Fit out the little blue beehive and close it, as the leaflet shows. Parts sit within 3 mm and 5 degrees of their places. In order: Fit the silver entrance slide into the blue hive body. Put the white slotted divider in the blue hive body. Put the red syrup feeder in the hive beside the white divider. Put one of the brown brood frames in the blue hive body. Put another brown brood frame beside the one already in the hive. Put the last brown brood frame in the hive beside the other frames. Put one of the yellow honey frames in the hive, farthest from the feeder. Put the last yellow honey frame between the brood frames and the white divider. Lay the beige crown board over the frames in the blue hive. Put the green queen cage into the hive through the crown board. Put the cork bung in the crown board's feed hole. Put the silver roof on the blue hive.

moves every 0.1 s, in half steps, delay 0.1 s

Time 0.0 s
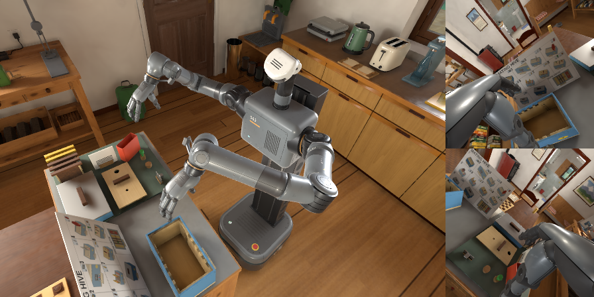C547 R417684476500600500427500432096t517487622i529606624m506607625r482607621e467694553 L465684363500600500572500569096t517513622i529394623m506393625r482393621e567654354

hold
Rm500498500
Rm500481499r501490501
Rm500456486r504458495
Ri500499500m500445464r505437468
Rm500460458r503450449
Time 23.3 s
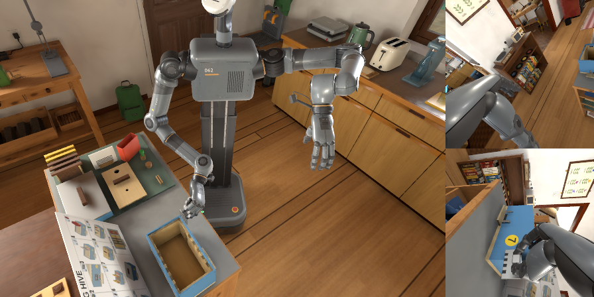C547 R468746383437564455542480412004t516531623i525559625m506545563r487542557e426710486 L576659398500600500490500599096t517513622i529394623m506393625r482393621e623621495

R556492413
R553494415
R546496423
R535498437
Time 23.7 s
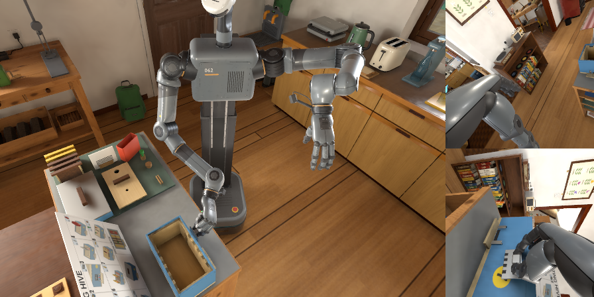C547 R479745366437564456542480411004t516531623i525559625m506545563r487542557e437707472 L576659398500600500490500599096t517513622i529394623m506393625r482393621e623621495

R528498448t504510498i499489496r500501499
R523500454499500498500
R519500462
R513500472
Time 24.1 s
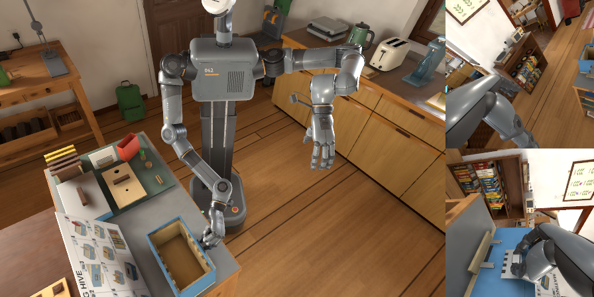C547 R487744354437564456542480411005t517531623i525559625m506545563r486543556e448702462 L576659398500600500490500599096t517513622i529394623m506393625r482393621e623621495

R508500484
R503500495
hold
hold
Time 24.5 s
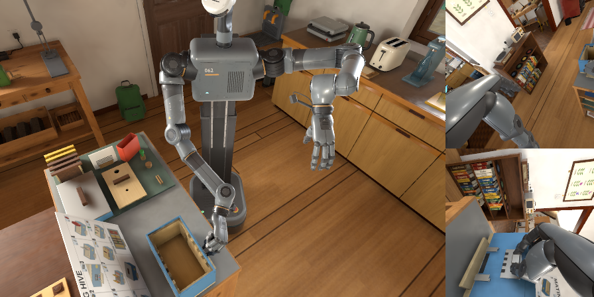C547 R489745350438564456542480411005t518530624i525559625m506545563r486543556e452699459 L576659397500600500490500599096t517513622i529394623m506393625r482393621e623621495

hold
R497508500
R497514500500498500500
R499514498
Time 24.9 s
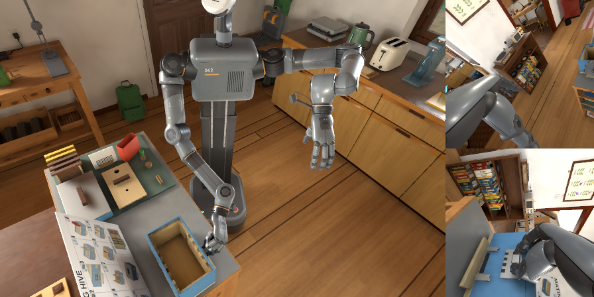C547 R488746350438564455542480412005t518530624i525559625m506545563r486543556e452699459 L576659398500600500490500599096t517513622i529394623m506393625r482393621e623621495

R497512500
R497506500
hold
hold
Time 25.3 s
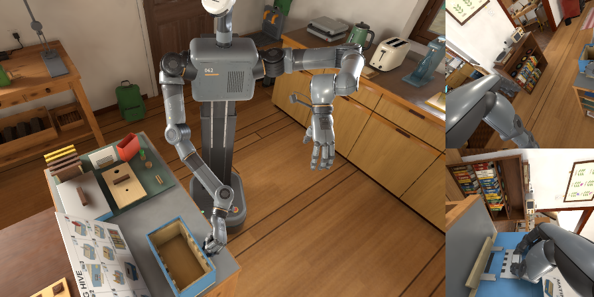C547 R488748349438564455543480412005t518530624i525559625m506545563r486543556e452699459 L576659398500600500490500599096t517513622i529394623m506393625r482393621e623621495

hold
R500502500501498502500
R498508501
R497510500501498502500t501511497i499490496
R499510498
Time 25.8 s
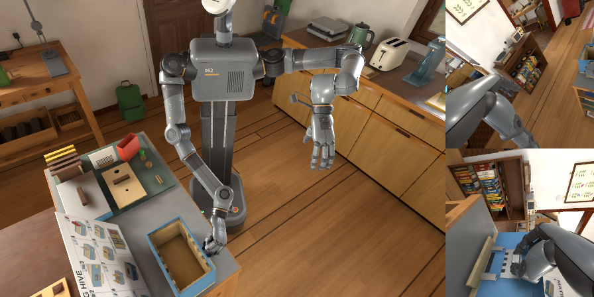C547 R488749349438564455544480412005t518530624i525559625m506545563r486543556e452699459 L576659398500600500490500599096t517513622i529394623m506393625r482393621e623621495

R500510500
R498512501
R497512500
R497512500
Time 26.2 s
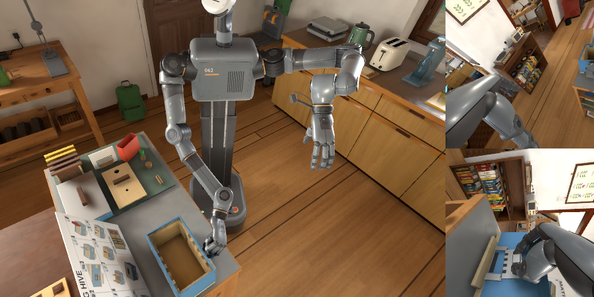C547 R488751349438564455544481412004t516532623i525560625m506545563r486543556e453699459 L576659398500600500490500599096t517513622i529394623m506393625r482393621e623621495

R497514500t504508498i499488496
R497500500
hold
hold
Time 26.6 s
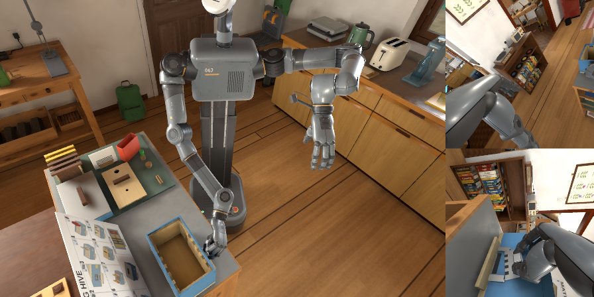C547 R488752349438564455544481412004t516532623i525560625m506545563r486543556e453698459 L576659398500600500490500599096t517513622i529394623m506393625r482393621e623621495

hold
hold
hold
R496494501499500498500
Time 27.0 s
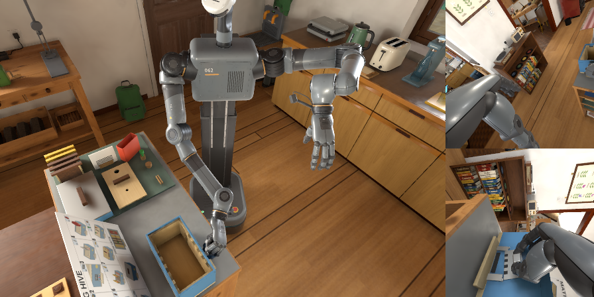C547 R488752349438564455544481412004t516532623i525560625m506545563r486543556e453698459 L576659398500600500490500599096t517513622i529394623m506393625r482393621e623621495

R496490501495500497500
R497488502489500493500
R497492505487500490500
R498494504491500492500
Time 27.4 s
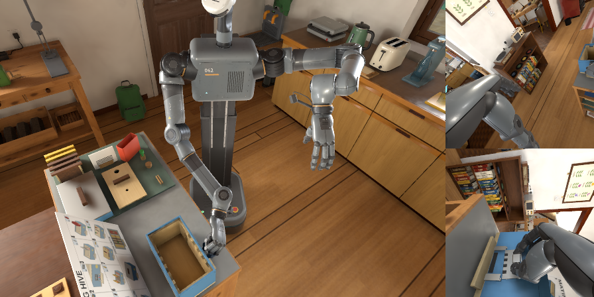C547 R487750350440564451543475414004t517531623i525560625m506545563r486543556e450700460 L576659398500600500490500599096t517513622i529394623m506393625r482393621e623621495

hold
hold
hold
Rr500499501
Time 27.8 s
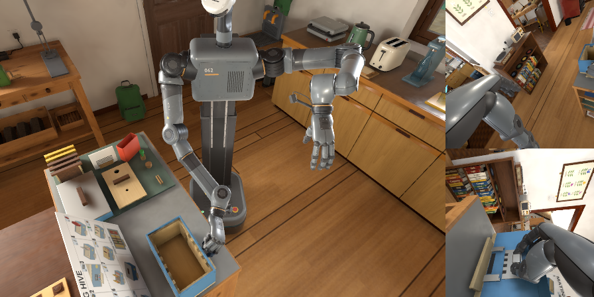C547 R487749350442564450543471414004t517531623i525560625m506545563r486543556e449700461 L576659398500600500490500599096t517513622i529394623m506393625r482393621e623621495

R500500500
hold
Rr500499500
hold
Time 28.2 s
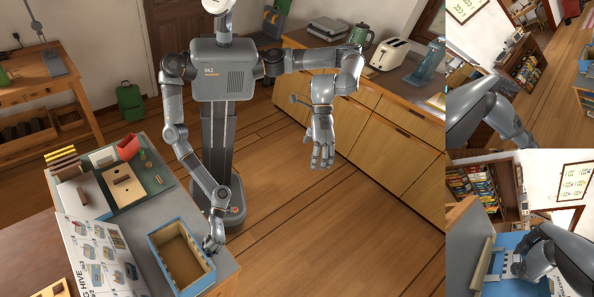C547 R487749350442564450543471414004t517531623i525559625m506545563r487542557e449700460 L576659398500600500490500599096t517513622i529394623m506393625r482393621e623621495

Rr500499500
hold
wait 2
R500502500
R500506497498500501500
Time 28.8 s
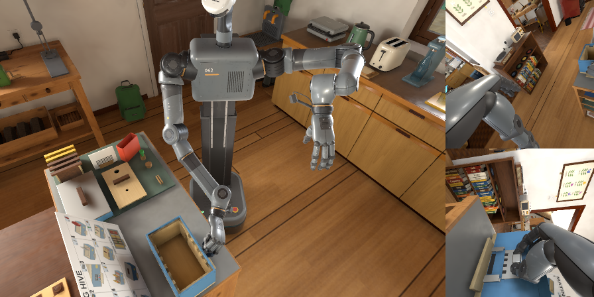C547 R487749350442564450543471414004t517531623i525559625m506545563r487541557e449700460 L576659398500600500490500599096t517513622i529394623m506393625r482393621e623621495

R500510497
R499510498
R497512500
R498498501
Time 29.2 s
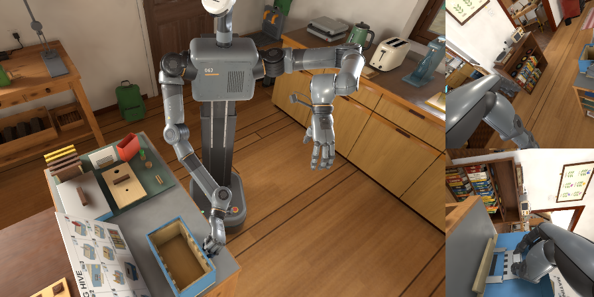C547 R488751349442563449543471415004t516532623i525560625m506545563r487541557e451700460 L576659398500600500490500599096t517513622i529394623m506393625r482393621e623621495

hold
hold
R499500498
hold
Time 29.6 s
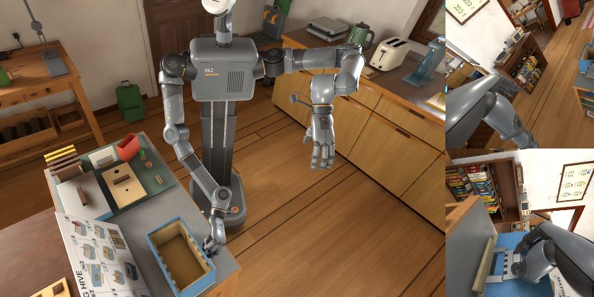C547 R488751349442564449543471414004t517531623i525560625m506545563r487541557e450700460 L576659398500600500490500599096t517513622i529394623m506393625r482393621e623621495

hold
R498492501499498498500
R500486503495498497500
R500488503
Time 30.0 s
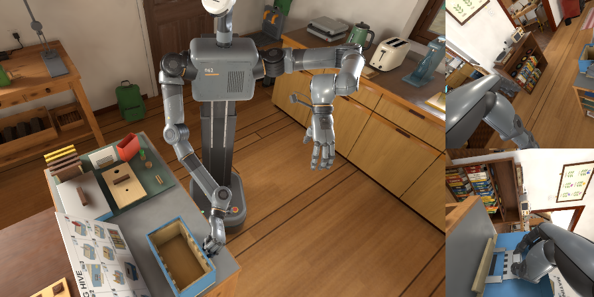C547 R488749349443564448543470415004t517531623i525560625m506545563r487541557e449700461 L576659397500600500490500599096t517513622i529394623m506393625r482393621e623621495

hold
hold
hold
hold
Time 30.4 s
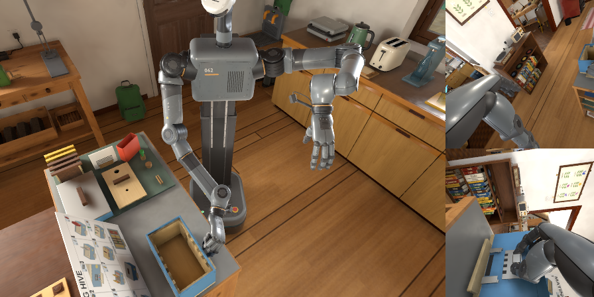C547 R488748350443563447543469415004t517531623i525560625m506545563r487541557e448701461 L576659398500600500490500599096t517513622i529394623m506393625r482393621e623621495

hold
R499502498500498500500
R499506498503498500500
R499510498503498500500
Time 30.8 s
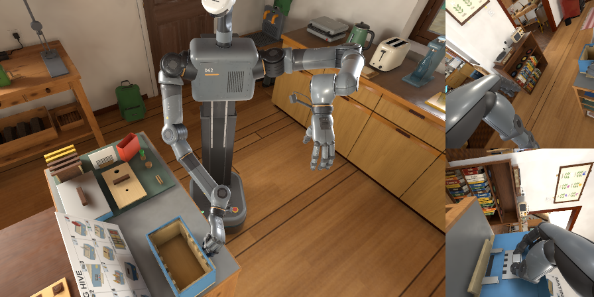C547 R488749349443563447544469416004t517531623i525560625m506545563r487541557e448700461 L576659398500600500490500599096t517513622i529394623m506393625r482393621e623621495

R502512499
R500512500
R500512500
R500510500
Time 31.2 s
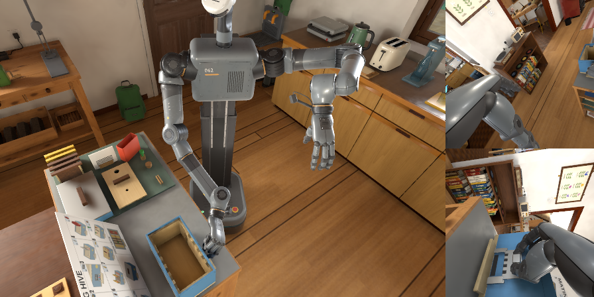C547 R488752349444564448544470416004t517531623i525560625m506545563r487541557e449700460 L576659398500600500490500599096t517513622i529394623m506393625r482393621e623621495

R500510500
R500510500
R500510500
R500510500
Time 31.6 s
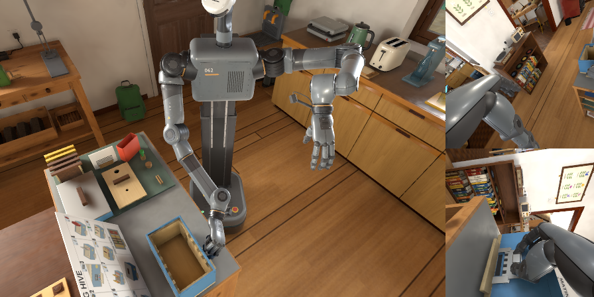C547 R488754349444564447545470416004t517531623i525560625m506545563r487541557e450700460 L576659398500600500490500599096t517513622i529394623m506393625r482393621e623621495

R500510500
R500510500
R498512501
R498512501
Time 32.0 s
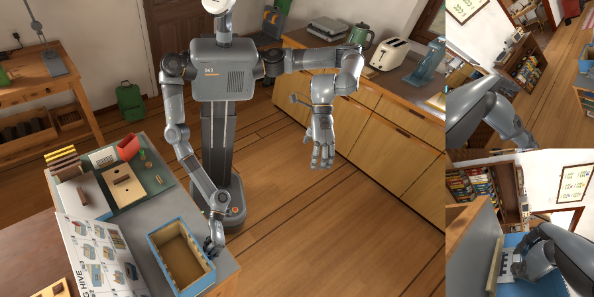C547 R488756349444564447545470416004t517531623i525559625m506545563r487541557e451699460 L576659398500600500490500599096t517513622i529394623m506393625r482393621e623621495

R500508500
R499504498
hold
hold
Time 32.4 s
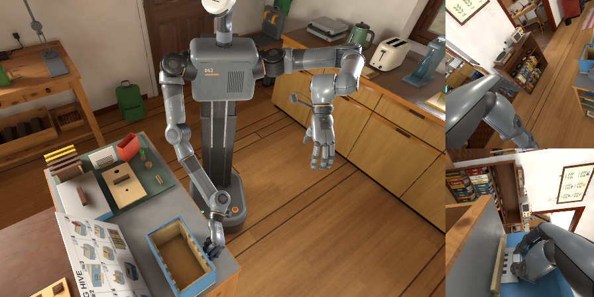C547 R488758349444564447545470416005t517531623i525560625m506545563r487541557e452699459 L576659398500600500490500599096t517513622i529394623m506393625r482393621e623621495

R498500501t501505499i499494498
R500498500t500501500i500499500
Rt500499500i500501500
R500498500t500499500i500502500
R498496501t500499500
R501496502
R511494507
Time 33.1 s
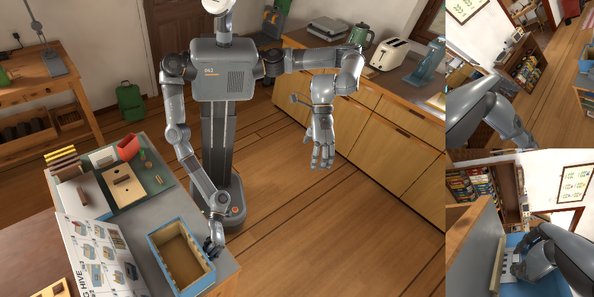C547 R488757349444564447545470416008t517529624i525562625m506545563r487541557e452699459 L576659398500600500490500599096t517513622i529394623m506393625r482393621e623621495

R524488517
R543478535
R551468549502502499500i500501500m500500501r500500501
R526464559509508495500t500501500m500499505r500499505
